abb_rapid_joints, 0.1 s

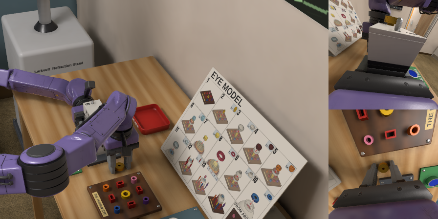R joints 99 27 72 76 -51 -94 -16, 585 -130 14, 0 0 -100, -100 -2 0, 37. L joints 49 29 122 81 122 56 -99, 555 -43 67, 3 -100 -7, -100 -3 0, 54. Torso joints 638. Camera 229 -1090 998, 36 71 -60, 91 -41 6
T_ROB_R: MoveAbsJ [98.5,26.8,72.1,76.2,-51.0,-93.7,-16.0], vmax, fine, tool0;
T_ROB_R: g_MoveTo 36.8;
T_ROB_L: MoveAbsJ [48.9,29.1,121.7,80.5,122.3,56.0,-99.2], vmax, fine, tool0;
T_ROB_L: g_MoveTo 54.1;
Set_torso [638.1];

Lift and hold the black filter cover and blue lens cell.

T_ROB_R: MoveAbsJ [98.8,27.1,72.1,76.7,-50.9,-93.7,-15.9], vmax, fine, tool0;
T_ROB_L: MoveAbsJ [48.8,29.2,121.7,80.6,122.3,56.1,-99.3], vmax, fine, tool0;
T_ROB_L: g_MoveTo 44.1;
